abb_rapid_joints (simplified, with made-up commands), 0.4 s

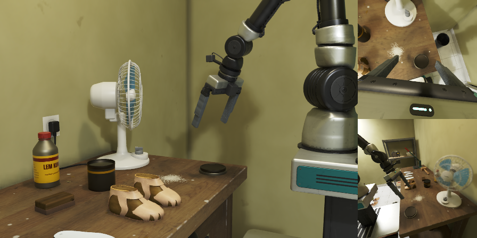R joints -32 -1 -48 140 -15 16 -159, 404 -129 1070, 40 -17 -90, -39 -92 0, 128. Torso joints 265. Camera -40 1036 1256, 43 -89 -14, -90 -44 0
MoveAbsJ [-31.8,-1.1,-47.9,139.9,-15.1,15.8,-159.4], v10, fine, tool0;
g_MoveTo 128.0;
Set_torso [265.4];

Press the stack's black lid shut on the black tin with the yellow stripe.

MoveAbsJ [-16.3,3.9,-35.6,139.4,0.9,13.7,-174.8], v200, fine, tool0;
